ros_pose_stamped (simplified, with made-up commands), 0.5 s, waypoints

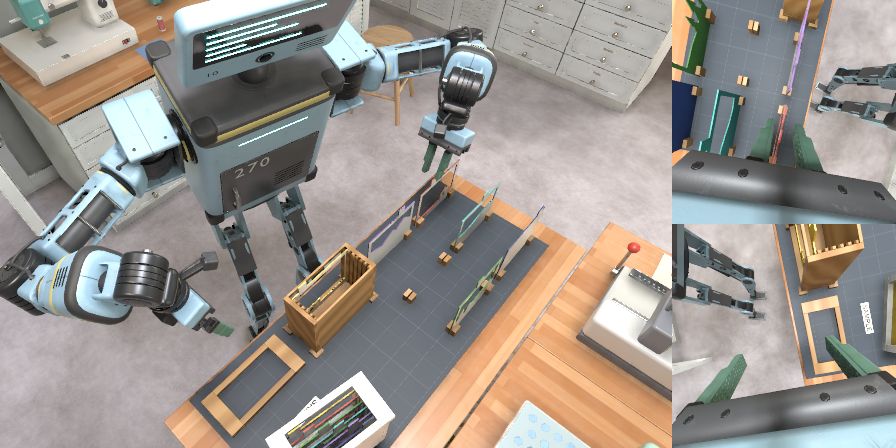R 398 -299 195, -9 32 -94, 97 26 -1, 110. L 348 301 192, 10 -30 -95, -97 -24 -2, 26. Base. Camera 897 -333 1004, -52 34 -78, 55 83 0
right_pose: {position: {x: 0.3980, y: -0.2988, z: 0.1952}, orientation: {x: -0.601, y: -0.781, z: -0.101, w: 0.137}}
right_gripper: {position: 0.1100}
left_pose: {position: {x: 0.3480, y: 0.3010, z: 0.1917}, orientation: {x: 0.777, y: -0.609, z: 0.131, w: 0.088}}
left_gripper: {position: 0.0262}
base: {forward: 0.0000, left: 0.0000, turn_left: 0.000}

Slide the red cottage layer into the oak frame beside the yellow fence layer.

right_pose: {position: {x: 0.3981, y: -0.2990, z: 0.1957}, orientation: {x: -0.604, y: -0.778, z: -0.105, w: 0.139}}
left_pose: {position: {x: 0.3439, y: 0.3233, z: 0.1812}, orientation: {x: 0.777, y: -0.609, z: 0.129, w: 0.087}}
base: {forward: -0.0001, left: -0.0003, turn_left: 0.000}
